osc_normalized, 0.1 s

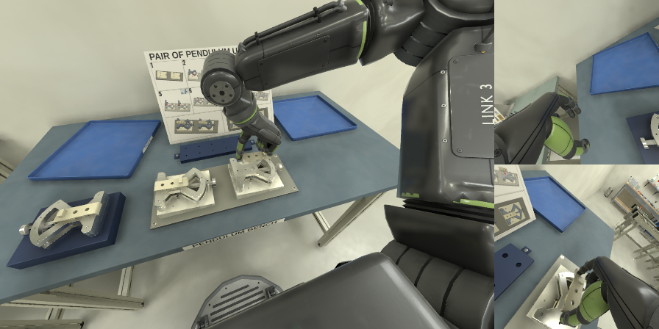R 397 -155 97, 4 14 -99, -1 -99 -15, 53, tips 15 0 125, 15 92 126, 7 45 63, -10 42 56, -22 42 51. L 421 480 179, 0 0 -100, -96 -26 0, 49, tips 15 -14 124, 24 -79 126, 6 -79 125, -10 -40 66, -22 -39 59. Base. Camera 96 -24 407, 64 -22 -73, -33 -94 0

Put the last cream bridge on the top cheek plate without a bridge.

[-0.008, 0.033, -0.027, 0.002, 0.004, -0.014, 0.21, 0.000, 0.000, 0.000, 0.000, 0.000, 0.000, 0.000, 0.000, 0.000, 0.000, 0.000, 0.000, 0.000, 0.000, 0.000, 0.000, 0.000, 0.000, 0.000, 0.000, 0.000, -0.03, 0.000, 0.000, 0.000, 0.000, 0.000, 0.000, 0.000, 0.000, 0.000, 0.000, 0.000, 0.000, 0.000, 0.000, 0.000, 0.000, 0.000, 0.000]
